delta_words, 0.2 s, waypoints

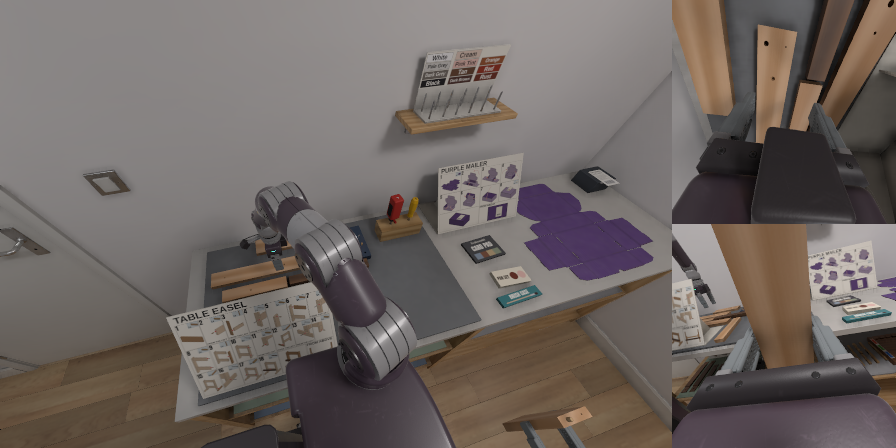R 478 753 32, -26 0 96, 96 1 26, 70. L -215 813 522, 2 100 -1, 23 -1 -97, 78. Base. Head 75 50. Camera 933, 0 76 64, 100 0 0

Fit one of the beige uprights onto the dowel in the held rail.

R right 1 tipaway 0 close 10 L left 35 down 15 away 10 ccw 2 tipleft 1 B500500500 E499500
